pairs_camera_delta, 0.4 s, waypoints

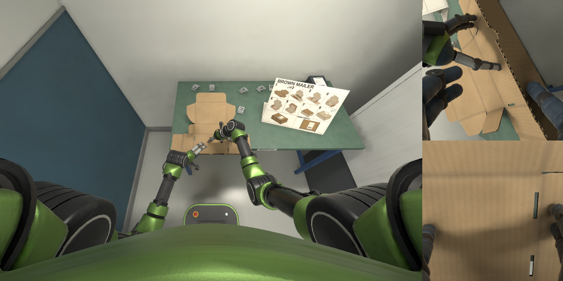R 59 0 1015, 0 28 96, 100 -8 2, 126, tips 0 -76 145, 12 74 147, -12 75 146. L -65 59 896, 53 -31 79, -48 66 58, 75, tips 0 49 145, 12 -43 147, -12 -43 147. Base. Head 0 62. Camera 913, 0 -47 -88

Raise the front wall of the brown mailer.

R: position x=+1 y=+6 z=+7 rotation rx=-0.3 ry=+1.2 rz=-1.1 grip=-8 thumb thumb_x=+0 thumb_y=+4 thumb_z=+2 index index_x=+0 index_y=-1 index_z=+1 middle middle_x=+0 middle_y=-3 middle_z=+2 | L: position x=+0 y=-47 z=+32 rotation rx=+0.5 ry=+0.0 rz=+0.2 grip=-11 thumb thumb_x=+0 thumb_y=-12 thumb_z=+0 index index_x=+0 index_y=+0 index_z=+0 middle middle_x=+0 middle_y=+0 middle_z=+0 | base forward=+0 left=+0 turn_left=+0.0
